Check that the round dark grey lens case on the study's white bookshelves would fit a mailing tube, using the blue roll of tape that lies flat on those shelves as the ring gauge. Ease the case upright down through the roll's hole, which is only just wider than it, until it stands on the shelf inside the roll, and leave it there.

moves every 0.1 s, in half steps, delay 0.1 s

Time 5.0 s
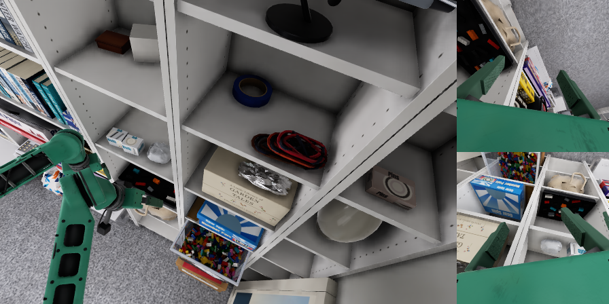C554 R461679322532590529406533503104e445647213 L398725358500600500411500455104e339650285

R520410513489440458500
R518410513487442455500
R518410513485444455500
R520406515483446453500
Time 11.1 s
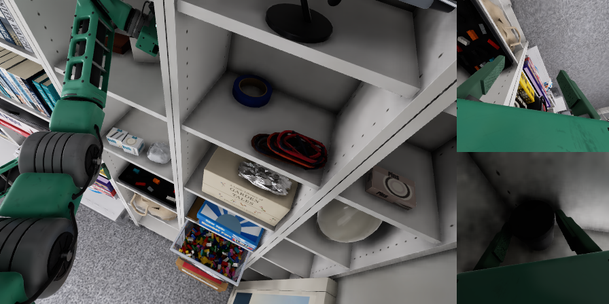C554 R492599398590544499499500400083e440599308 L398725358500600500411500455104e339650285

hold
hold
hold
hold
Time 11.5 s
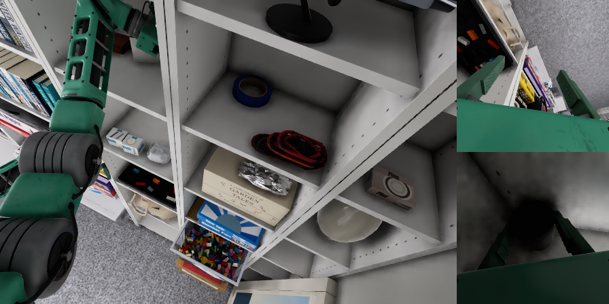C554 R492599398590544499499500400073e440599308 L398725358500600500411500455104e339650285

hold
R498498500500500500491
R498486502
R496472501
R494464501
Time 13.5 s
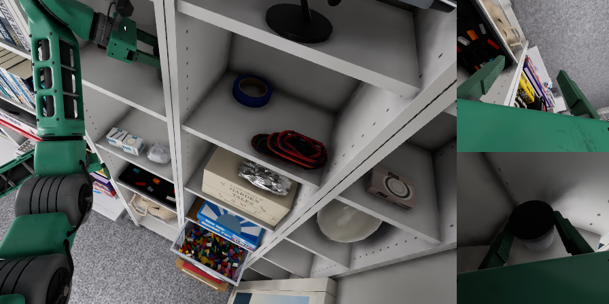C554 R477594384586545523526500403073e434620293 L397725358500600500411500455104e339650285

R458498410498466500500
R465498405498468498500
R473496404500470500500
R485496402500470500500
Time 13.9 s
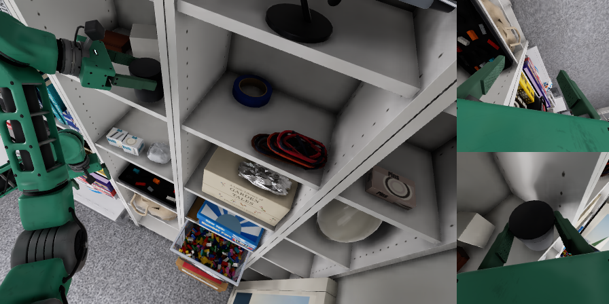C554 R467594365578544545550500413073e434634274 L398725358500600500411500455104e339650285

R502496401500472500500
R527498409500476500500
R552498419498478500500
R575496435498482500500
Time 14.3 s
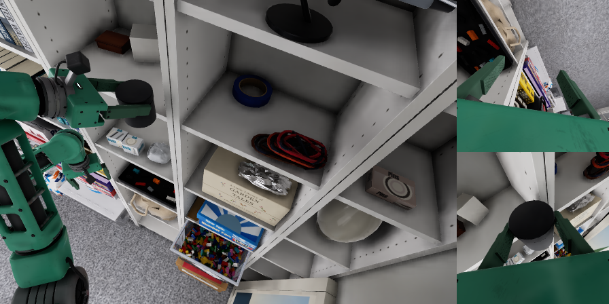C554 R468593344566544560567500426073e439642253 L397725358500600500411500455104e339650285

R589494450500486500500e524514453 Le500498500
R596494469500488500500
R600496486500488498500
R599494512500490498500
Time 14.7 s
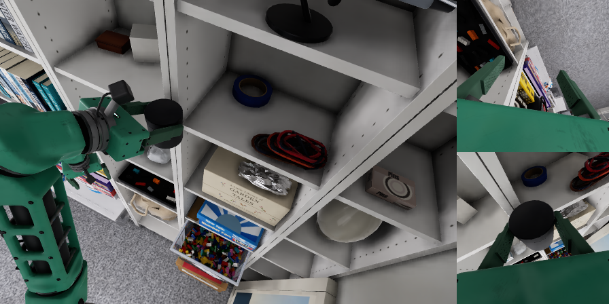C554 R486592333558545568576500435073e445645242 L398725358500600500411500455104e339650285

R596494536500492500500
R585494560502492500500
R577496575500492498500
R569496586500492498500
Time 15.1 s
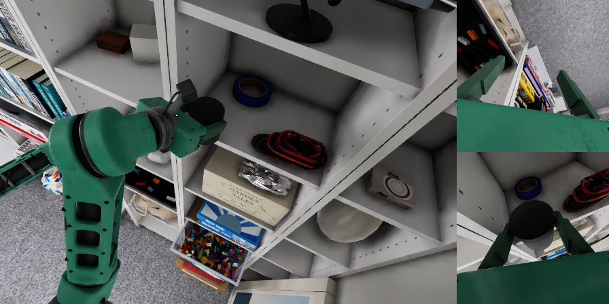C554 R506592340553545572581500441073e451643249 L398725358500600500411500455104e339650285

R563496589502494500500
R560498595502494500500
R555496596500494500500
R553496596500494500500
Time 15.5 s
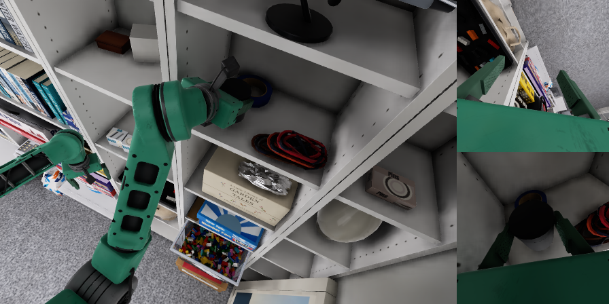C554 R520591358549545575584500445073e460638261 L398725358500600500411500455104e339650285

R550498593500494500500
R542500580502494498500
R530498564502496498500
R519498544500498500500
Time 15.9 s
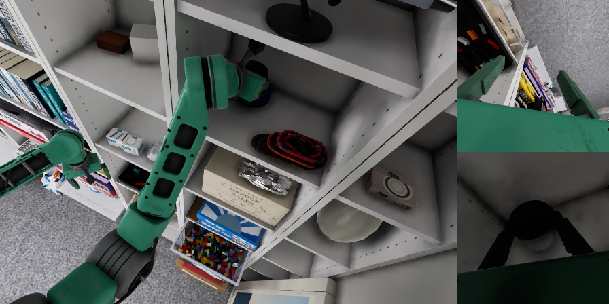C554 R531591377545545577586500449073e468631272 L398725358500600500411500455104e339650285

R511498530500498500500
R507500521
R504500513
R501498508
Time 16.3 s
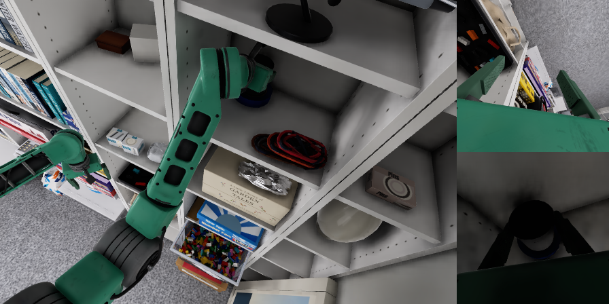C554 R535591383544545578587500450073e471628276 L398725358500600500411500455104e339650285

R499496504
R500498502
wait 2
R500502502
R499504504
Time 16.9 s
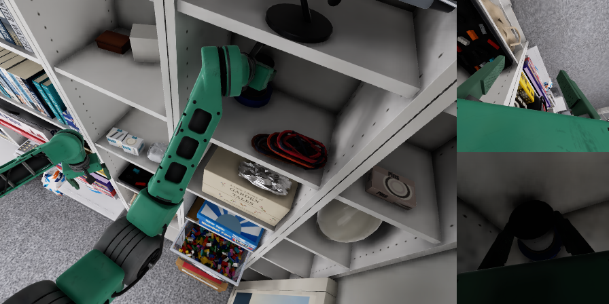C554 R535591384544545578587500451073e471627277 L398725358500600500411500455104e339650285

R500506502
R500508500
R500512500
R500512500
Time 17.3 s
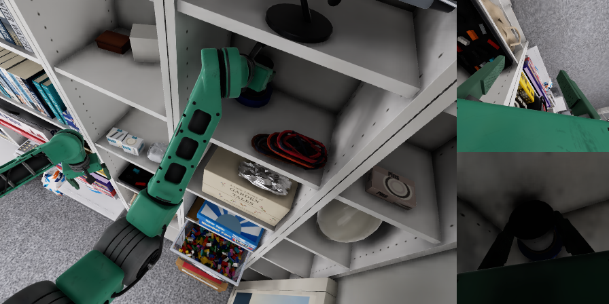C554 R535592385544545578587500451073e470628276 L398725358500600500411500455104e339650285

R500514500
R500516500
R500518500
R500516500
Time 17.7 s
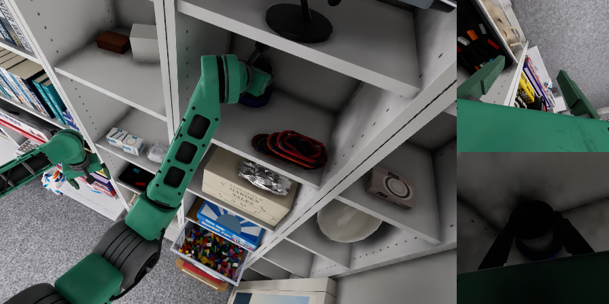C554 R535596385544545578587500450073e470630275 L398725358500600500411500455104e339650285

R500512500
R500510500
hold
hold
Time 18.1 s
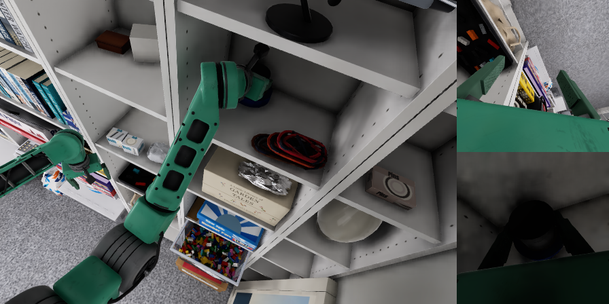C554 R535599385544544578587500451073e469631274 L398725358500600500411500455104e339650285

R500502500500500500511
hold
hold
hold
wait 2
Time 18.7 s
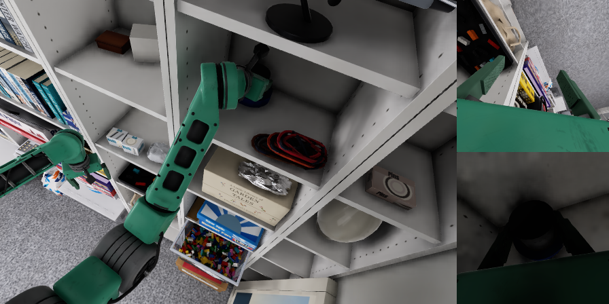C554 R535599385544544578587500451075e469631274 L398725358500600500411500455104e339650285

R500500500
hold
R499500496
R487498478
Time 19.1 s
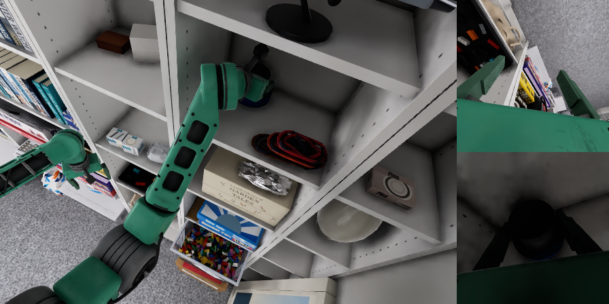C554 R535599385544544578587500451084e469632274 L398725358500600500411500455104e339650285

R473496455
R461494429500498500500
R455494414500498500520
R456494412e473532451 Le500498500
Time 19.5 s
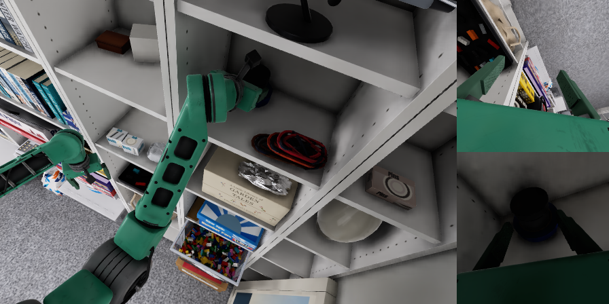C554 R529598373544544578587500451084e465635268 L398725358500600500411500455104e339650285

R460494423
R471494441
R482496461
R491498482
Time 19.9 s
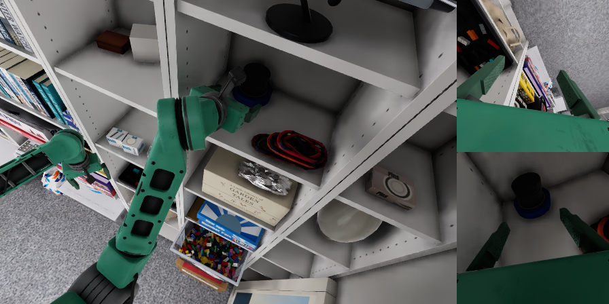C554 R521597358544544578587500451104e460641258 L398725358500600500411500455104e339650285

hold
R500502500
hold
hold
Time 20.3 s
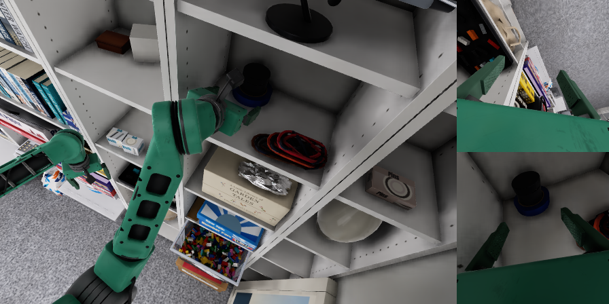C554 R520597357544544578587500451104e459642257 L398725358500600500411500455104e339650285

hold
hold
hold
hold
